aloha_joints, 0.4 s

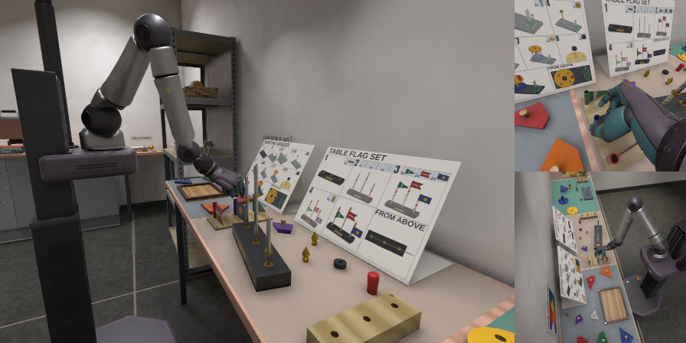R joints 61 49 17 124 -25 -34 33, 445 -231 90, 40 32 -86, 63 -78 1, 24, tips 15 20 124, 15 75 125, 6 44 74, -10 40 66, -21 39 59. Torso joints 801. Base. Camera -15 -1025 353, 57 80 -19, 82 -58 0
[1.058, 0.848, 0.298, 2.171, -0.432, -0.587, 0.583, 0.26, 0.015, 0.020, 0.124, 0.015, 0.075, 0.125, 0.006, 0.044, 0.074, -0.010, 0.040, 0.066, -0.021, 0.039, 0.059, 0.801, 0.000, 0.000, 0.000]

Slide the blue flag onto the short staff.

[1.034, 0.919, 0.272, 2.142, -0.409, -0.623, 0.558, 0.16, 0.015, 0.026, 0.124, 0.015, 0.068, 0.125, 0.006, 0.044, 0.074, -0.010, 0.040, 0.066, -0.021, 0.039, 0.059, 0.801, 0.000, 0.000, 0.000]
